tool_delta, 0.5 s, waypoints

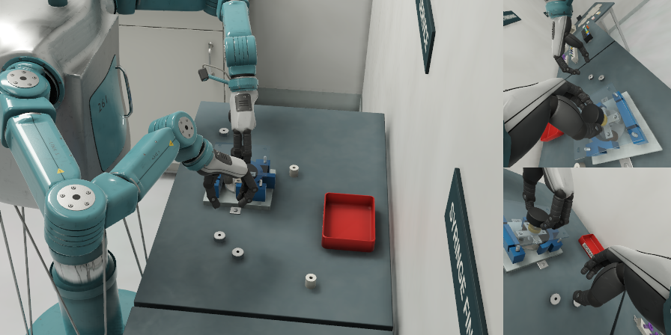R -44 950 1136, 0 100 0, 97 0 23, 36, tips 15 21 124, 24 72 125, 7 72 125. L -22 955 1311, 0 100 0, -14 0 99, 37, tips 16 -21 124, 24 -72 125, 6 -72 125. Base. Camera 1062, 0 61 80, 100 0 0

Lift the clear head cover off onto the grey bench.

R501500500500500500501t500500500i499500500m500500500 L450591487500500517485t500483496i499509498m500508498
